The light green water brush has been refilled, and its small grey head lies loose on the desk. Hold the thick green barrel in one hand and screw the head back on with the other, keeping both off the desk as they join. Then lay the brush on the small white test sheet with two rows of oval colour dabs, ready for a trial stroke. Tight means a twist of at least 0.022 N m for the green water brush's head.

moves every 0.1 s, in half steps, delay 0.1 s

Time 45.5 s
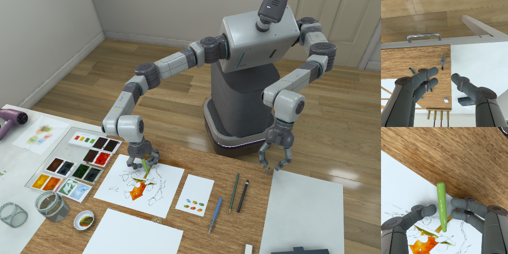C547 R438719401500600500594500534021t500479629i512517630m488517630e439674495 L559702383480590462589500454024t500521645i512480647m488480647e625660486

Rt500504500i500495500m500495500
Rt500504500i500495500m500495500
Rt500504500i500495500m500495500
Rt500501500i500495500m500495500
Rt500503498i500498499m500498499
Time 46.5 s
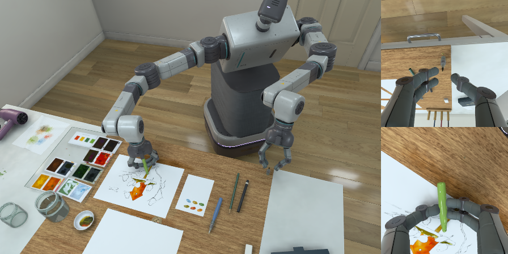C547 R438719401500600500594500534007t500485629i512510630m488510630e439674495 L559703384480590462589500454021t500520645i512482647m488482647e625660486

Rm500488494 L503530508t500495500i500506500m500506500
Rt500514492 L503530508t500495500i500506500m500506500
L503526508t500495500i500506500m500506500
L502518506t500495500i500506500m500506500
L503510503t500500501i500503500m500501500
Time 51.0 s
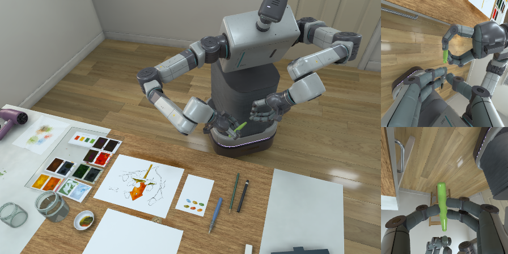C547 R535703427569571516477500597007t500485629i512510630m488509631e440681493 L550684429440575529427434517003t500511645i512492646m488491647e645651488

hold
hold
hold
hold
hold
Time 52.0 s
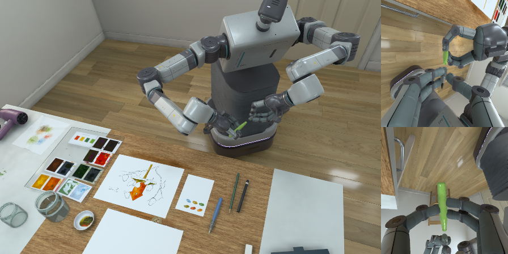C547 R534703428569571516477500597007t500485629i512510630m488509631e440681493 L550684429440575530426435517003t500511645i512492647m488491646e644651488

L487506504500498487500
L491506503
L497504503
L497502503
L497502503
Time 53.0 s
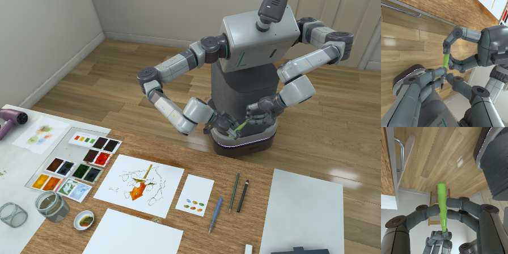C547 R534703428569571516477500597007t500485629i512510630m488509631e440681493 L546687429445579529422440515003t500511645i512492647m488491646e638649488

L499502503t500496499i500503499
hold
hold
Lt500496498m500505498
L499500504498502501500
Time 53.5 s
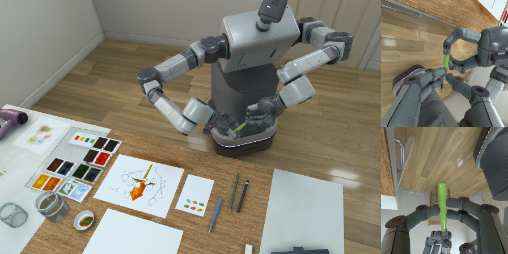C547 R534703427569571516477500597007t500485629i512510630m488509631e440681493 L546688429445579529422440515002t500511645i512492647m488491646e638650488

L497500505489514497500
L498498507477524493500
L494496508468530492500
L498496507468530492500
L500496506472528492500t500498499i500501499m500503499
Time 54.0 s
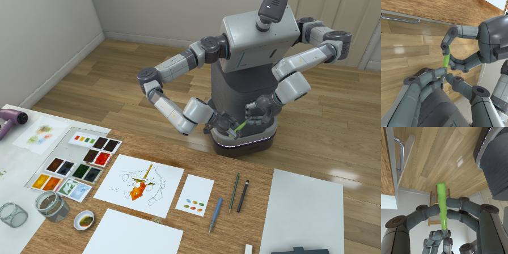C547 R534703428569571516477500597007t500485629i512509630m488509631e440681493 L545688429452584525423446534002t500511645i512492647m488491646e636648488

L500498506475524496500
L499498504480518496500e491490503
R503496501 L501496504486514496500
hold
hold
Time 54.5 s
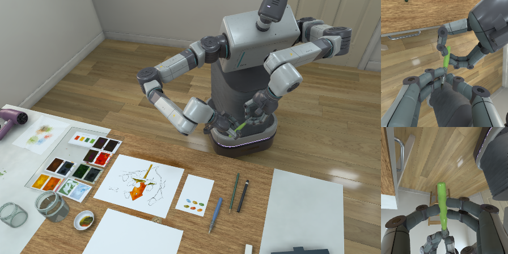C547 R534702427569571516477500597007t500485629i512509630m488509631e440680493 L545688429461591516430459559003t500511644i512492646m488491646e636644490

hold
hold
L502496506487512498500
L501496508473526494500
L501498510453544492500
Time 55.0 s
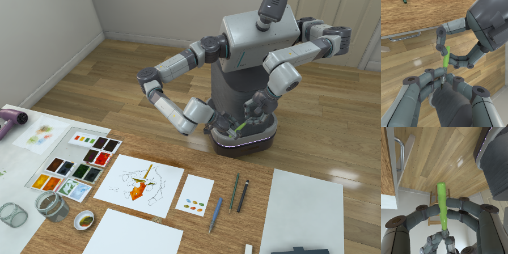C547 R535703427569571516477500597007t500485629i512509630m488509631e440681493 L545688429462591514432462563003t500511644i512492646m488491646e636644490

L501498510438558491500
L501500510426570493500e552480510
L504500511421578497500e570484515
L506502511422582501500t500497499i500503499e579502510
L507502508425586502500m500504498e582520506
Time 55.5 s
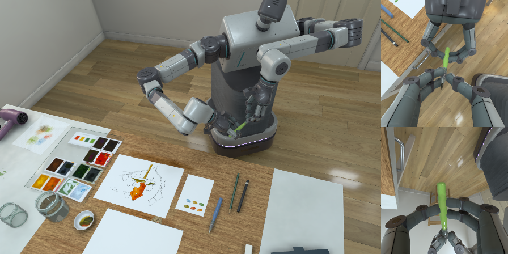C547 R534703427569571516477500597007t500485629i512509630m488509631e440681493 L546688431465590476483519597003t500511644i512491646m488491646e653638494

Re504500494 L508504506429588501500t500496499m500505498e579536503
L508504504430592498500e570548502
L507500502433592495500m500504499
L507506502438590491500e543558496
L505502496441588486500
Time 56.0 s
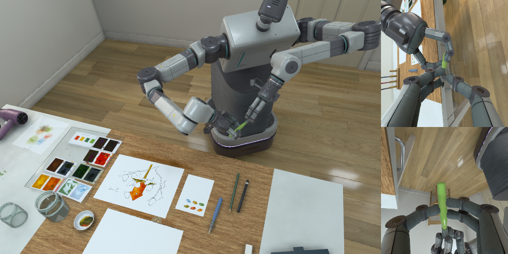C547 R535703428569571516477500597007t500485629i512509630m488509631e440681493 L547689431442572463545567559002t500511645i512493646m488492646e668646495

L503498497444584483500
L501498497442584479500e498568482
L501498497439584476500
L501498497435584475500
L500494500428584473500
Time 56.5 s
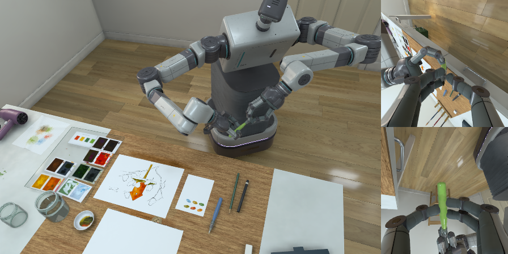C547 R535703427569571516477500597007t500485629i512510630m488509631e440681493 L547689430429567479570563466002t500512645i512493646m488492646e670662492

L500496500424582475500
L498496501420580476500e484518490
L498498501419580478500
L498496501420578480500e490516495
L500496500422578480500
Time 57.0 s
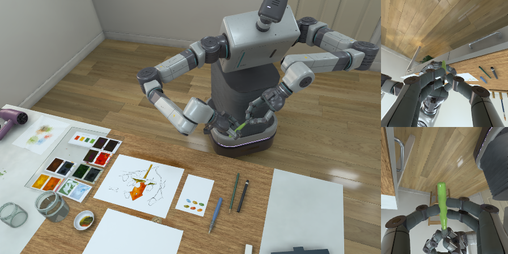C547 R534703427569571516477500597007t500485629i512509630m488509631e440681493 L547689429430569483532509406002t500512645i512493646m488492646e668665491

L499494503420580480500
L499498503422576482500e492514494
L499498503425572483500
L499496503438558485500t500494498i500501500m500502500
L497496505452546489500
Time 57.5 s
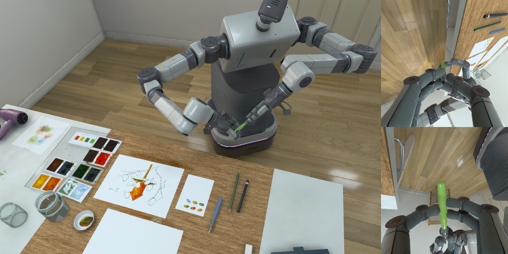C547 R535703427569571516477500597007t500485629i512509630m488509631e440681493 L546689429430569483465446424002t500512645i512493646m488492646e667668490

L499496504470528493500t500495498i500502499m500503499
L499498503488512496500
L501498502497504499500
hold
L501498502
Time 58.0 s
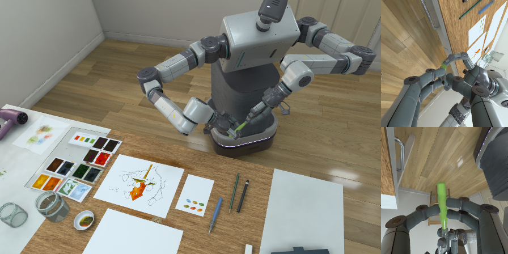C547 R534703427569571516477500597007t500485629i512509630m488509631e440681493 L546688429430569483446433448001t500511645i512494646m488492646e667670490

hold
Lt500497498i500501499m500502499
Lt500501499i500496500m500498500
L501498502t500506500i500491501m500492501
Lt500507500i500490501m500491501
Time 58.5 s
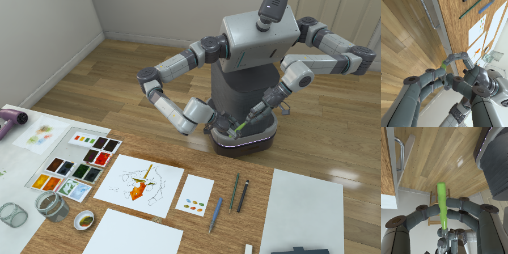C547 R534703427569571516477500597007t500485629i512509630m488509631e440681493 L546688429430569483446433448003t500512645i512493645m488492645e667670490

Rm500488492 Lt500506501i500490501m500491501
Li500494501m500495501
Li500498500m500498500
hold
Lm500501500
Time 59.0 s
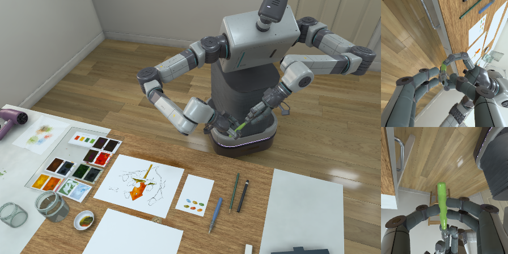C547 R535703427569571516477500597007t500485629i512509630m488509631e440681493 L546688429430569483446433448020t500519646i512482647m488482647e667670490

hold
L501496502505494503500
L503496501516482505500e498496501
L503498501532468508500
L503498501548452511500
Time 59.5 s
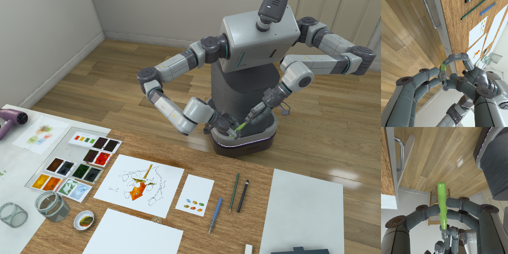C547 R535703427569571516477500597007t500485629i512509630m488509631e440680493 L546689429430569483450435442019t500519646i512482646m488483647e667669490

L503500503562438515500e497496499
L503498501571428516500
L503498503578422518500e500490500
L504500505580420520500
L504500505580422520500e503492501
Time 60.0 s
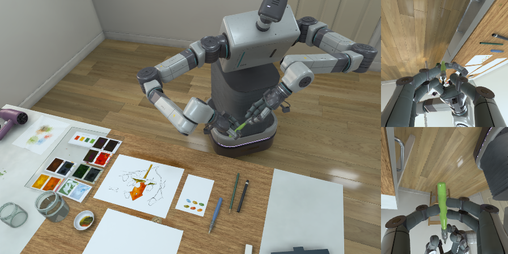C547 R535703427569571516477500597007t500485629i512509630m488509631e440680493 L546689429430570483502477403019t500519646i512482646m488483647e667667490

L503498503578422520500
L502498506580420520500
L503498508578420520500e501488502
L500496506578420520500e499482503
L500496506580422520500
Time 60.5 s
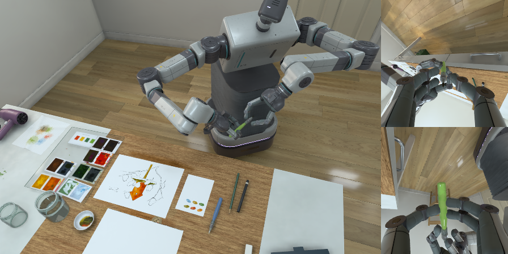C547 R535703427569571516477500597007t500485629i512509630m488509631e440681493 L547690430430569483562546436019t500519646i512482646m488483647e669663491

L498496507580422520500e494486500
L500496506580420520500
L497496505578422518500e494480502
L497494505578422520500
L497494503578422520500e492478503
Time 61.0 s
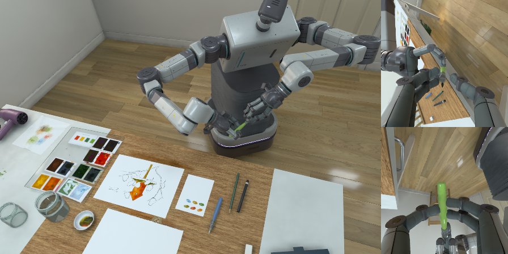C547 R535703427569571516477500597007t500485629i512509630m488509631e440681493 L546689431430570483560570539019t500519646i512482646m488483647e668656492

L499492503580420520500
L498492501578422518500e489472504
L498494501576422519500e491478503
L499494498578422520500e489474504
L501496497580422520500
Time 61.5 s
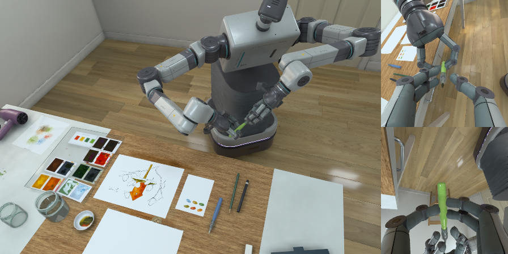C547 R535703427569571516477500597007t500485629i512509630m488509631e440680493 L545689430430570483499523597019t500519646i512482646m488483647e667648494

L501494496578422520500
L501494497578420520500e487472506
L501496497576424519500
L503496497571430517500e480472504
L504498499558442515500
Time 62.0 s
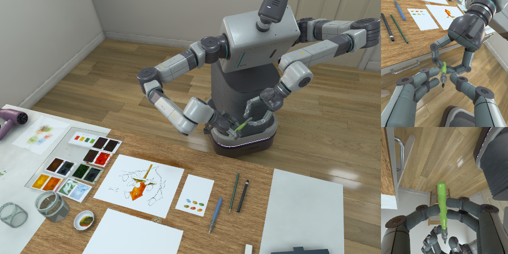C547 R535702428569571516477500597007t500485629i512509630m488509631e440680493 L545688429430569483440455566019t500519646i512482646m488483647e664640497

L504496501542456511500
L503500503525476506500
L501498502511490503500
L501498502
L501496502500500500500
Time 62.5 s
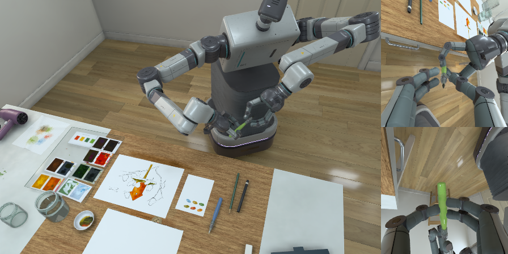C547 R535703427569571516477500597007t500485629i512509630m488509631e440680493 L546689428430569483430437533019t500519646i512482646m488483647e663637498

hold
hold
L501498502t500495500i500505500m500505500
L500498500
Lt500495500m500505500
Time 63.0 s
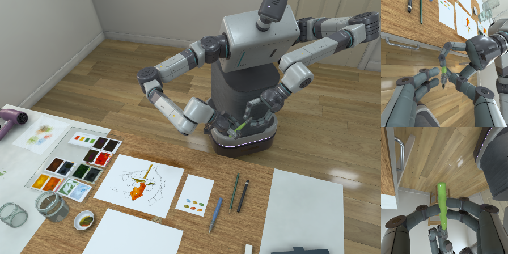C547 R535703427569571516477500597007t500485629i512509630m488509631e440680493 L545689428430569483430437533018t500518646i512483646m488483647e663637498

Lt500495500i500505500m500505500
Lt500495500i500505500m500505500
L501496504499502498500t500495500i500505500m500501500
L499496504491510497500t500500499i500505500
L499496503479522494500t500501499i500505500
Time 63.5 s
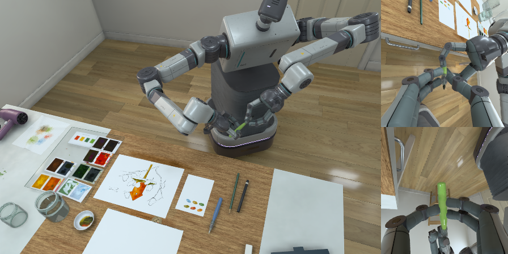C547 R535703427569571516477500597007t500485629i512509630m488509631e440680493 L545689428430569483430437534005t500512646i512491647m488488648e662637497

L499496504463538491500t500496498i500501499m500505498e502524487
L499496504448550490500t500491497i500503498m500508497
L499496509437562487500t500487495i500505497m500510496
L501496508429570483500m500511496e508542485
L501496508422576482500t500490496m500512496e506542485
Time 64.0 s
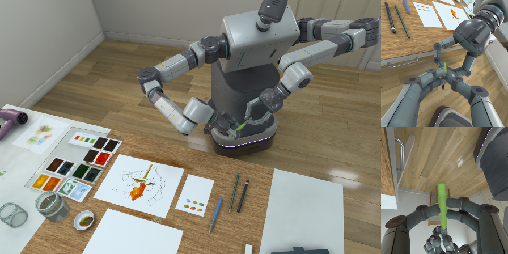C547 R535703427569571516477500597007t500485629i512510630m488509631e440680493 L545688429430569484445463575001t500509645i512496645m488488647e664642495

L501496508425576483500e504538488
L501496508423576483500e504540488
L503500508422576482500m500513495e504542488
L503502508425576483500e503540489
L504500505422578482500e501534491
